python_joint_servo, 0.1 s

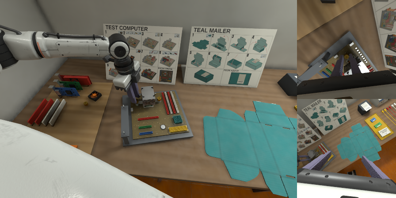R joints 120 56 -69 125 -72 107 -85, 369 -219 389, 42 3 -91, -34 -92 -19, 128. L joints 88 54 -99 104 87 -74 141, 471 242 71, 7 -10 -99, 100 2 7, 24. Torso joints 382. Base. Camera 140 30 526, 59 26 -77, 40 -92 0
right.servo_j([2.094, 0.981, -1.199, 2.183, -1.256, 1.875, -1.479])
right.gripper.move(0.128)
left.servo_j([1.544, 0.949, -1.722, 1.813, 1.526, -1.283, 2.458])
left.gripper.move(0.024)
torso.move(0.382)
base.move(0.000, 0.000, 0.000)

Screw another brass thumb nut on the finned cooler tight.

left.servo_j([1.496, 0.937, -1.720, 1.794, 1.496, -1.251, 2.711])
